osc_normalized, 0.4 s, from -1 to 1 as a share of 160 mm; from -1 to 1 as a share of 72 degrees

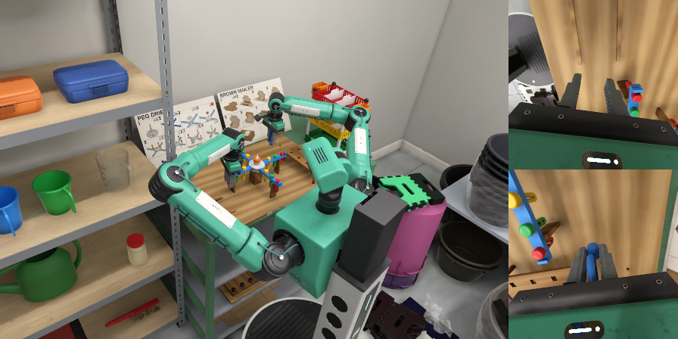R 603 -343 143, 1 0 -100, 99 -14 1, 19. L 485 45 162, 3 1 -100, 92 -39 2, 36. Base. Camera -419 921 1166, 53 -60 -60, -71 -70 7

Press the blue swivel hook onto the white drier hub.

[-0.194, 0.494, 0.209, 0.002, 0.000, -0.007, 1.00, -0.019, 0.020, 0.000, -0.015, 0.004, 0.000, 0.34, 0.000, 0.000, 0.000]
